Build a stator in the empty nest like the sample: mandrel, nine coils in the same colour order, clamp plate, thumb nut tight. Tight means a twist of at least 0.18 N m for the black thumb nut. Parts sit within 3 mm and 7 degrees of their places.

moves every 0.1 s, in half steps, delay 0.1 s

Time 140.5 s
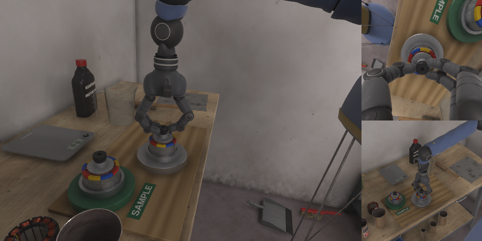C526 R492575389500600499400500491020t500477659i515520660m485519660e533455484

R501498497500480500500t500496500i500503500m500503500
R501498497501456502500t500494500i500505499m500507499e500488496
R501498497501434502500t500496500i500505500m500507500
R501498497500416500500t500499500m500505500e502476490
R502498499500406500500m500502500
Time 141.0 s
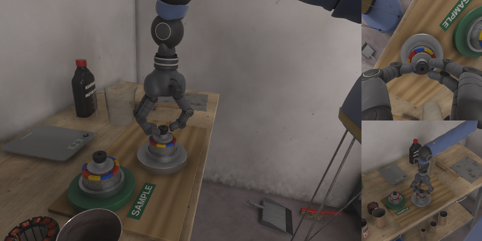C526 R492575389500600499411500455032t500471658i515526660m485526660e533452483

R501496497500402500500e502470486
R501498497500402500500
R499498498500402500500
R499498498500402500500e502474486
R501498497500402500500
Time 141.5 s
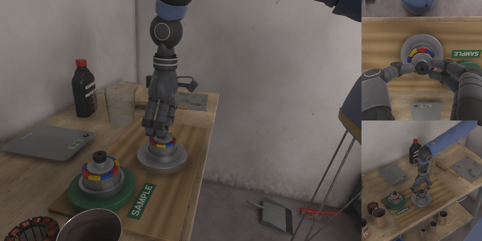C526 R492575389500600499480500402032t500472658i515527660m485527660e534445480

R501496497500402500500e503470483
R501498497500400500500
R501496497500400500500e503470481
R501498497500400500500
R501498497500398500500e504468480
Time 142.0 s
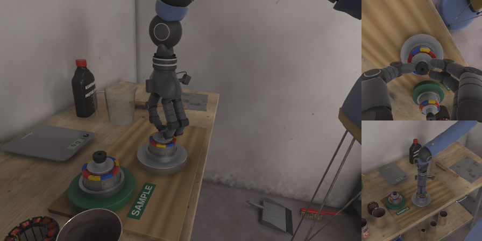C526 R492575389501600500566500424032t500472658i515527660m485527660e534436475

R502498495498396501500
R503496497500398500500e506466475
R501496497500398500500
R501498497500398500500e506468473
R501498497498398501500
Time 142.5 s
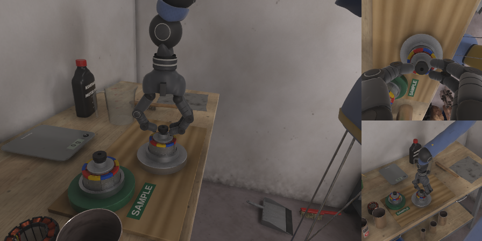C526 R492575389500600500600499509032t500472658i515527660m485527660e536427468

R503496497498398501500e507466473
R503496497500396500500
R503498497500396500500
R503498497500398500500e507474471
R504498498498398501500
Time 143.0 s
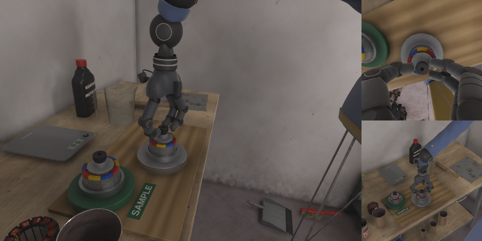C526 R492575389500600500551500586032t500472658i515527660m485527660e538418460

R504496498498398501500e509470465
R504498498500398500500
R501496497500398500500
R502498499500398500500e508476464
R502498499498396501500
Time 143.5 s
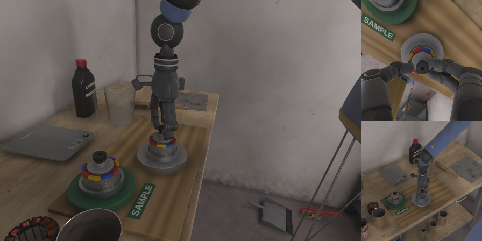C526 R492575389500600500460500592032t500472658i515527660m485527660e540409450

R504498498498400501500e504486474
R502496499500408500500e493514519
R502496499500426500500e489528534
R500500500500460500500
hold
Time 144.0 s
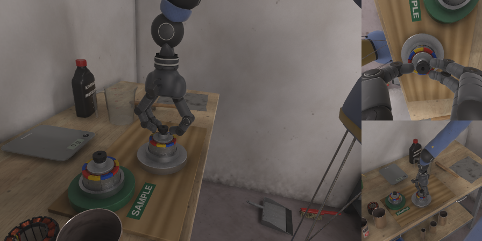C526 R492575389500600499407500536032t500472658i515527660m485527660e541407449

hold
R502496495500500500500
hold
R502498499
hold
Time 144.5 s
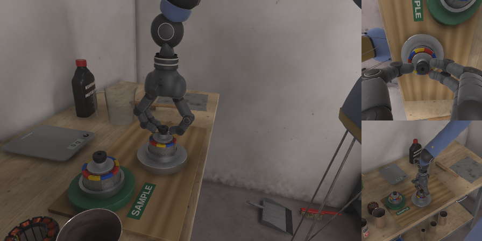C526 R492575389500600499406500534032t500472658i515527660m485527660e541407449

Rt500502500i500498500m500498500
Rt500505500i500490500m500490500
Rt500505500i500495500m500490500
Rt500504500i500495500m500495500
Rt500498500i500499500
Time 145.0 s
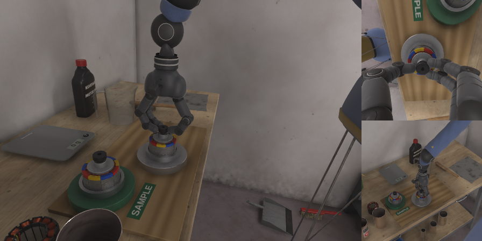C526 R492575389500600499406500534022t500476659i515521660m485520660e541407449

Rt500500499i500497499m500498499
Rt500503498i500495498m500496498
Rt500505497i500494497m500495497
Ri500494497m500495497
R503498497500512500500t500504498
R503496497500528500500t500506498i500493498m500494498
R503496497500552500500e485544550
R502498495501574502500e476578583
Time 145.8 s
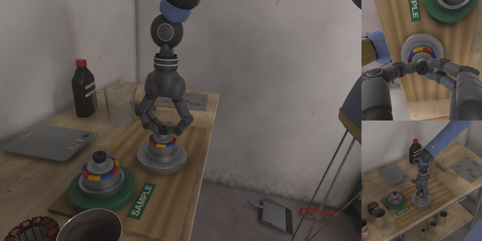C526 R492575389500600499410500543020t500477657i515520660m485518659e541408451

R501498497500590500500i500493497e475586581
R501498497502598499500
R500498496502600499500
R502498495503600501500
R500498496500600500500
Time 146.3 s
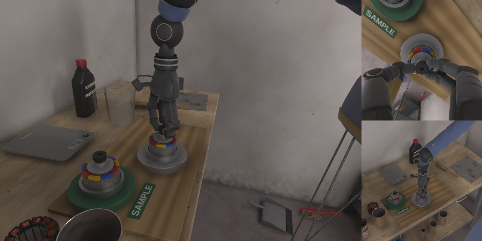C526 R492575389500600500467500595019t500477658i515519660m485518660e537424466

R500498496500600500500e491538524
R501498497500600500500
R501498497502600499500
R499498498502600499500e493536519
R499498498503600501500
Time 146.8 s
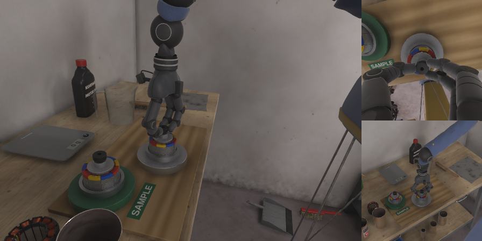C526 R492575389500600500555500583019t500477658i515519660m485518660e535434473

R501496497503600501500
R501498497500600500500e495534518
R500498500500600500500
R502498499500600500500e497528512
R502498499502596499500e497514503
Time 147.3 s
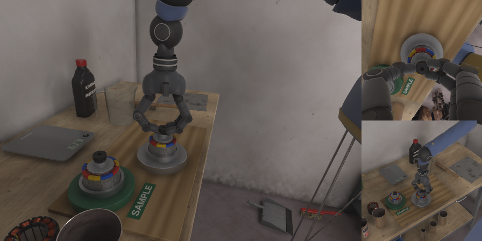C526 R492575389500600500600500506019t500477658i515519660m485518660e534442478

R502498499502592499500
R502498499500592500500e497526512
R502498499500594500500
R504498498500598500500
R504498498500600500500e498532514
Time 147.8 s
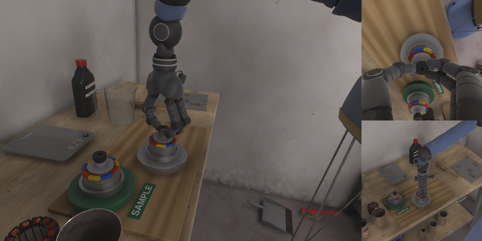C526 R492575389500600500569500428019t500477658i515519660m485518660e533447480

R504498498500600500500
R504498498502600499500
R504498498502600499500e497530508
R504498498500600500500
R504496498500600500500
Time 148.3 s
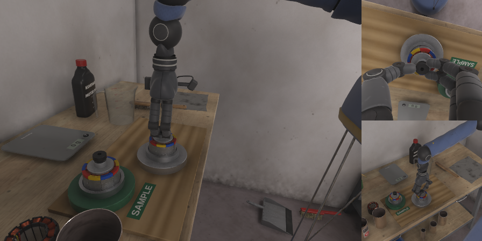C526 R492575389501600500484500401019t500477658i515519660m485518660e532455483

R504498498500600500500e499532512
R503498497501600502500
R505498496503600501500e498520505
R505498496500592500500e501480493
R504498494500580500500e504434480
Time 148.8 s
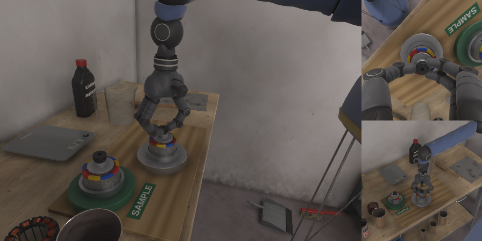C526 R492575389500600500412500453019t500477658i515519660m485518660e532462486

R505496496500552500500e505434478
R503496497500522500500
R503498497
hold
Ri500495498m500495498
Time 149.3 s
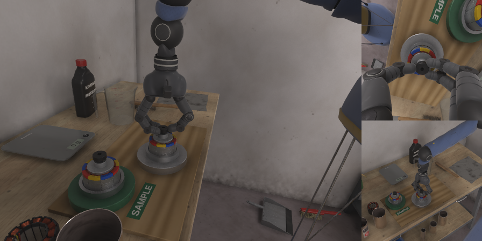C526 R492575389500600500400500492019t500477658i515519660m485518660e533451483

Rt500502499i500498499m500498499
Rt500499500i500501500m500501500
R503498497500494500500t500498500i500502500m500502500
R503498497500488500500t500497500i500503500m500503500
R501498497500468500500t500496500i500504500m500504500
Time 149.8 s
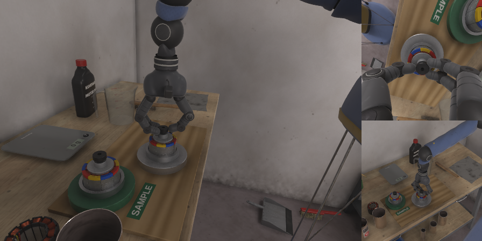C526 R492575389500600499401500488023t500475658i515521660m485520660e533451483

R501498497500442500500t500496500i500506500m500507500e501484493
R501498497500420500500t500498501i500504500
R501496497500408500500m500503500
R500498500500404500500e503472488
R500496500500402500500
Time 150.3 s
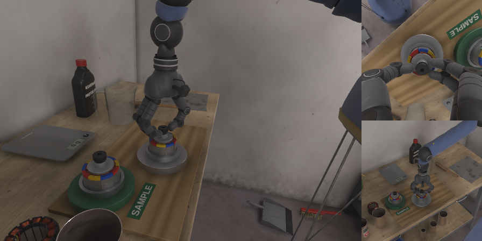C526 R492575389501600499427500431033t500472659i515526660m485527660e533447481

R501496497500402500500
R501498497500402500500e502472484
R501498497500402500500
R500498496498400501500e504468480
R499498498498398501500
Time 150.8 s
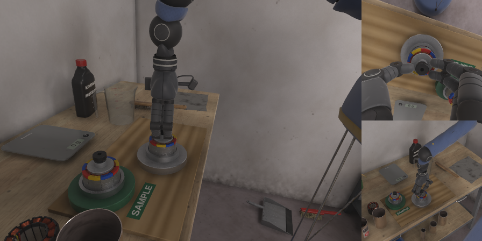C526 R492575389501600500509500400033t500472659i515527660m485527660e534438476

R501496497500398500500
R501496497500398500500e504466474
R501498497500398500500
R501496497501398502500
R503498497500396500500e504470474
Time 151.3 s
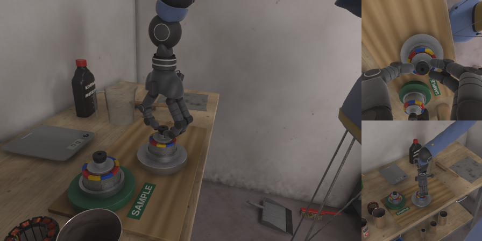C526 R492575389501600500586500449032t500472659i515527660m485527660e536429469

R501498497498396501500
R500498496498398501500e507468473
R503498497500398500500
R503496497500398500500
R503496497500398500500e506470469
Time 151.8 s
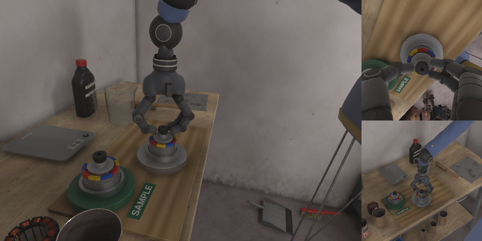C526 R492575389500600500592500540032t500472659i515527660m485527660e537420461

R503498497500398500500
R503498497500398500500e508470464
R504498498498396501500
R504496498498396501500e510472465
R502498499500398500500
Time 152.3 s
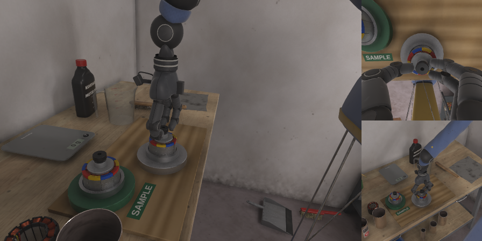C526 R492575389500600500521500598033t500472659i515527660m485527660e540411452

R501498497500398500500
R501498497500398500500e508476459
R502496499500398500500
R502496499500398500500
R504498498500406500500e496506506
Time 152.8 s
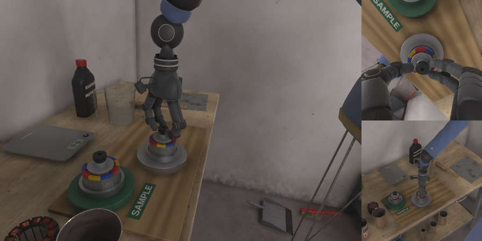C526 R492575389500600500433500574033t500472659i515527660m485527660e543403441

R502498499498418501500e486532552
R501500502497450499500e486534552
R500498500500480500500
hold
hold
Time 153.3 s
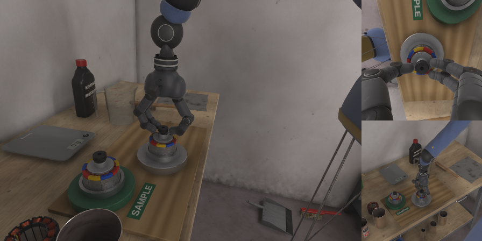C526 R492575389500600499406500533033t500472659i515527660m485527660e542406446

hold
hold
hold
hold
R502498499
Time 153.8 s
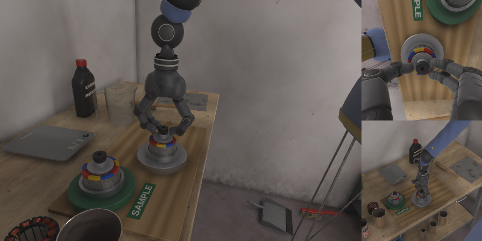C526 R492575389500600499406500534033t500472659i515527660m485527660e542405446

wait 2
Rt500505500i500496500m500496500
Rt500507500i500494500m500495500
Rm500495500
Rt500499500i500494500m500495500
R501498497i500499499m500495500
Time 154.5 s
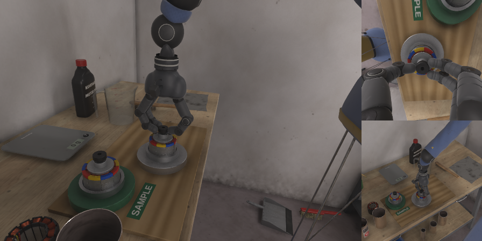C526 R492575389500600499406500534023t500477659i515522661m485522660e542405446

Rt500499499i500499499m500499500
Rt500504498i500497498m500499499
Rt500506497i500494498m500497498
R503498497500502500500t500507496i500493497m500496497
R501498497500514500500t500507497i500492497m500495498e490520522
R501496497500532500500e484540551
